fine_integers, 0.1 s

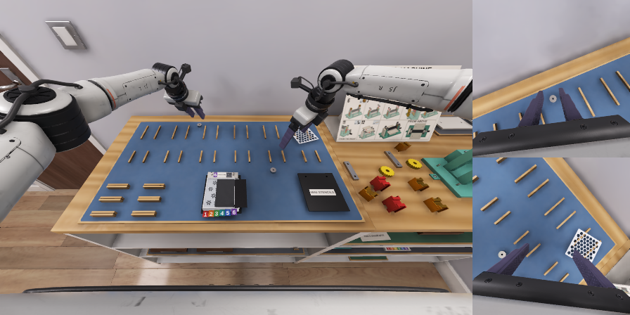R 602 -224 934, 23 7 -97, 63 -77 9, 114. L 760 178 923, 48 -13 -87, -25 -97 0, 40. Base. Head 0 50. Camera 147 0 1353, 64 0 -77, 0 -100 0
60160,-22352,93403,29219,10576,3731,11446,76030,17752,92350,29477,-3803,7788,4027,0,0,0,-7,8742

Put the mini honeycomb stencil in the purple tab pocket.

63753,-25525,93630,30019,8389,4526,11446,76026,17734,92369,29476,-3805,7782,4084,-6,-1,0,16,8729
